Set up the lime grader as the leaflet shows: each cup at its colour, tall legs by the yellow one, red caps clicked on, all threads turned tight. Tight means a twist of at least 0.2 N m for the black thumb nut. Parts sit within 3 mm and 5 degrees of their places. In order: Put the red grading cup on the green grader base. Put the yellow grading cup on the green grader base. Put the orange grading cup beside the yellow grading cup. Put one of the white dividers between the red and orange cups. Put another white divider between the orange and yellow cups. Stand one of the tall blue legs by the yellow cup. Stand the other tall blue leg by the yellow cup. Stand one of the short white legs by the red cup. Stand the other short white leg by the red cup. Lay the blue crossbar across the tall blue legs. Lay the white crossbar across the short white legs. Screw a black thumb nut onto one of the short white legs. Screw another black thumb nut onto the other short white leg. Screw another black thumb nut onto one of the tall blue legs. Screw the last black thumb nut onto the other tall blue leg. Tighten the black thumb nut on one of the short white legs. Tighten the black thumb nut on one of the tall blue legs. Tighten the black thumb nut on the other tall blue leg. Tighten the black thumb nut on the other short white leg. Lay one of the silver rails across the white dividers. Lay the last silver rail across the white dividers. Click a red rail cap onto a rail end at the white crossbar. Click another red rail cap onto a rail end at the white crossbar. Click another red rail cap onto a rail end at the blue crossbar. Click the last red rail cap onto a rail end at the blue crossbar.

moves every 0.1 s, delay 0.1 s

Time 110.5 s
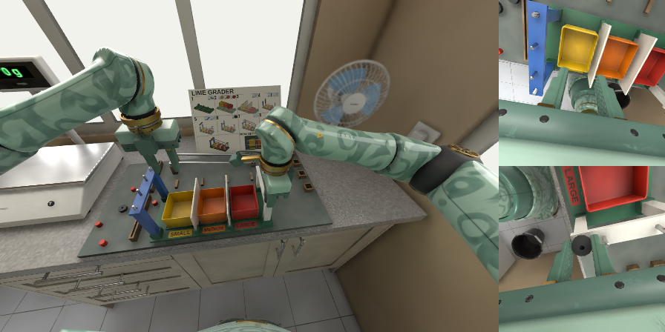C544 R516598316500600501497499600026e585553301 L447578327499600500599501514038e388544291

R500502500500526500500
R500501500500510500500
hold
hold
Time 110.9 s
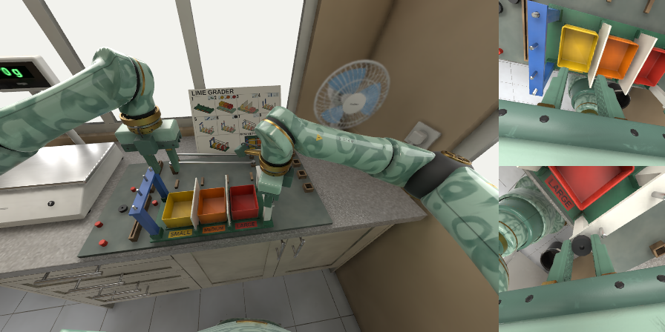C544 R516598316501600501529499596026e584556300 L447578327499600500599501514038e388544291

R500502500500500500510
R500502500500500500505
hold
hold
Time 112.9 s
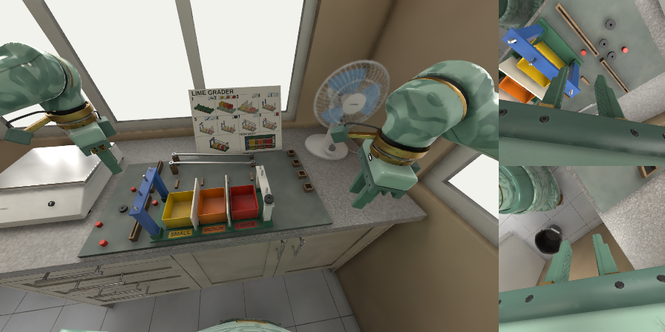C544 R561578304500600500529500596031e623544274 L411577328500600500424500565038e372534270

L474498501500451501500
L473498500500450500500
L473500500500450500500
L473506501500451500500
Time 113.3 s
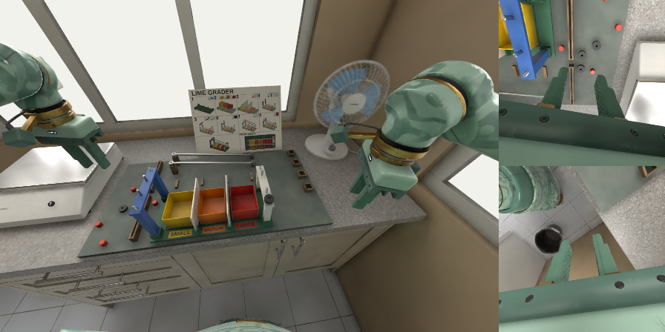C544 R561578304501600500529500596031e623544275 L399576328499600500400499497038e369533265

L475514501500454500500
L482532500500466500500
L490549500500480500500
L496560500501491500500
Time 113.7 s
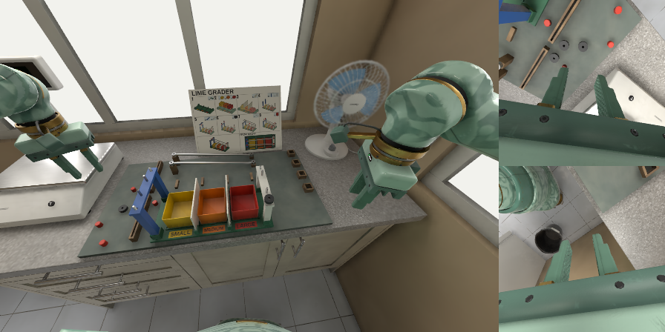C544 R561578304501600500529500596031e623544275 L390586329500600499418499442038e368535261

L499564500
L500563499
L501557499
L501543500
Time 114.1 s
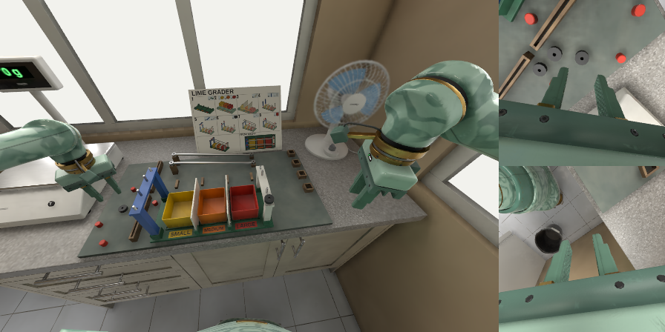C544 R561578304501600500529500596031e623544275 L389613328499600499421499438038e368541261

L501526500
L501512499
hold
hold
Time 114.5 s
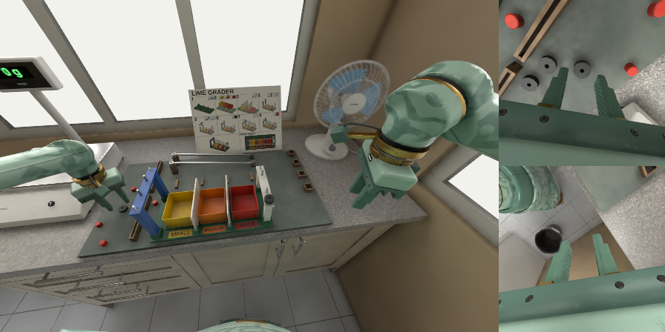C544 R561578304501600500529500596031e623544275 L389623328499600500421499439038e369545263

hold
L500500500
hold
L500500500
L501500501
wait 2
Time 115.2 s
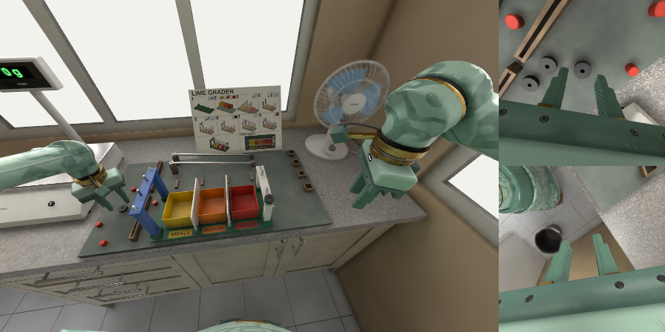C544 R561578304501600500529500596031e623544275 L389623329499600500421499439038e369545264

L500499499
hold
L500501499
L500505498
L500510498
L500514498
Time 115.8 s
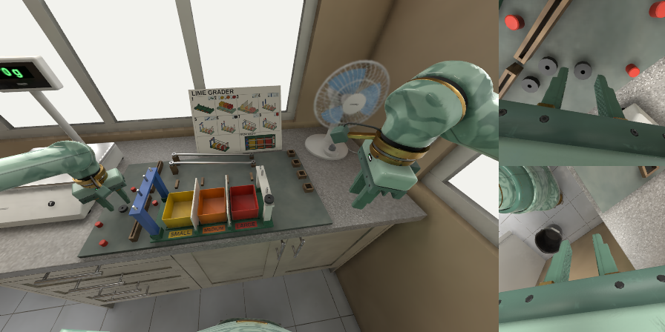C544 R561578304501600500529500596031e623544275 L390624328499600500421499439038e369545263

L500513499
L500509500
L500505500
hold
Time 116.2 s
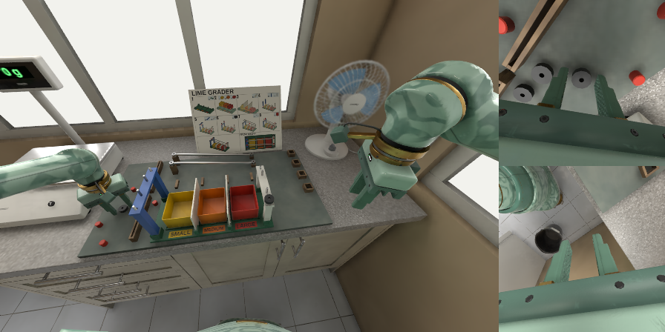C544 R561578304501600500529500596031e623544275 L389629328499600500421499439038e369547264

hold
L500500500500500500462
hold
L500500499
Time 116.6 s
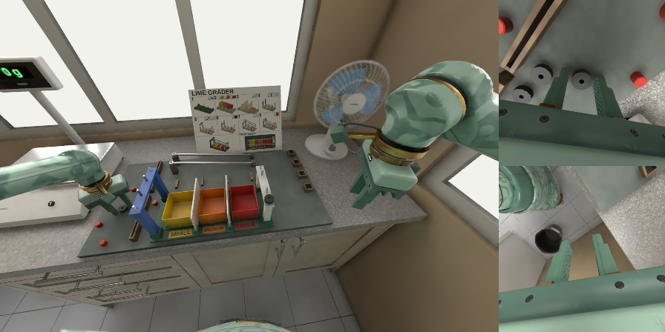C544 R561578304501600500529500596031e623544275 L390629328499600500421499439026e369547265

hold
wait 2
L500489500
L500476500
L500458500
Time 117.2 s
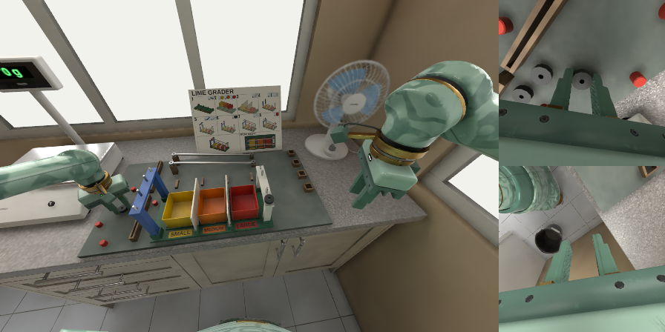C544 R561578304501600500529500596031e623544274 L390628328499600500421499439025e369547264

L500445499
L500436500e497482495
L500433500
L500431500
